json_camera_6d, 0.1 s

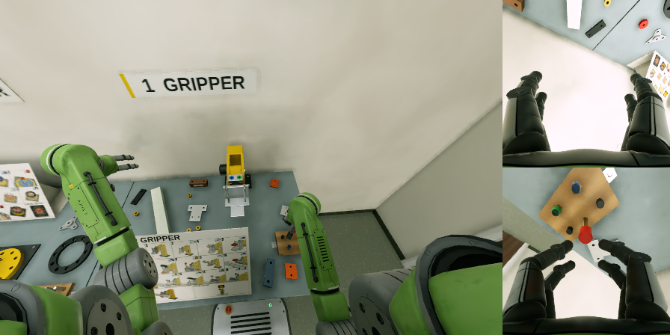R 200 243 736, 15 48 87, -82 -43 38, 37, tips 19 -27 146, 18 26 147, -18 27 147, -18 -26 147. L -524 11 638, -37 11 92, -81 44 -38, 126, tips 18 74 147, 18 -74 147, -18 -74 147, -18 74 147. Base. Camera 1587, 0 -66 -75
{"right": {"position": [0.200, 0.243, 0.736], "rotation": [-0.555, 0.765, -0.326, -0.819, -0.432, 0.378], "gripper": 0.037, "thumb": [0.019, -0.027, 0.146], "index": [0.018, 0.026, 0.147], "middle": [-0.018, 0.027, 0.147], "ring": [-0.018, -0.026, 0.147]}, "left": {"position": [-0.524, 0.011, 0.638], "rotation": [0.445, 0.892, 0.074, -0.814, 0.438, -0.381], "gripper": 0.126, "thumb": [0.018, 0.074, 0.147], "index": [0.018, -0.074, 0.147], "middle": [-0.018, -0.074, 0.147], "ring": [-0.018, 0.074, 0.147]}, "base": [0.000, 0.000, 0.000]}

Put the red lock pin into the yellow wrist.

{"right": {"position": [0.200, 0.254, 0.748], "rotation": [-0.554, 0.768, -0.321, -0.819, -0.434, 0.375], "gripper": 0.028, "thumb": [0.019, -0.023, 0.146], "index": [0.018, 0.021, 0.147], "middle": [-0.018, 0.022, 0.147], "ring": [-0.018, -0.021, 0.147]}, "left": {"position": [-0.524, 0.011, 0.638], "rotation": [0.446, 0.892, 0.074, -0.814, 0.438, -0.381], "gripper": 0.126, "thumb": [0.018, 0.074, 0.147], "index": [0.018, -0.074, 0.147], "middle": [-0.018, -0.074, 0.147], "ring": [-0.018, 0.074, 0.147]}, "base": [0.000, 0.000, 0.000]}
